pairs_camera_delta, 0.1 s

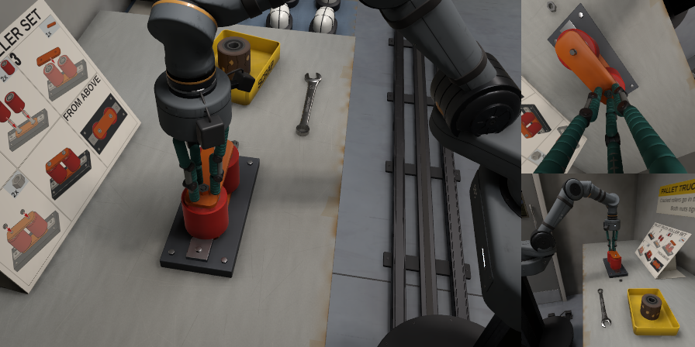R -91 19 847, -1 69 72, 100 7 -5, 24. Base. Camera 757, 1 -68 -73

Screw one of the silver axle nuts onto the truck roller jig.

position x=+0 y=+0 z=+0 rotation rx=+0.3 ry=-19.5 rz=-20.8 | base forward=+0 left=+0 turn_left=+0.0
